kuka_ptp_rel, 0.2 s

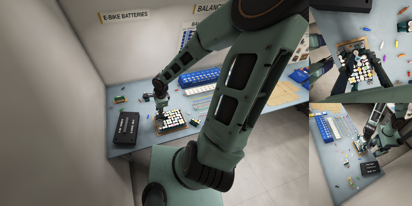R joints 12 27 41 134 -37 29 -52, 337 148 141, 0 1 -100, 93 37 1, 40. Torso joints 448. Base. Camera -9 142 752, 56 6 -83, 10 -99 0

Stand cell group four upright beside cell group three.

PTP_REL {A1 -2.99, A2 2.13, A3 -3.52, A4 0.15, A5 -3.36, A6 -2.39, A7 2.90}
GRIP(27.9)
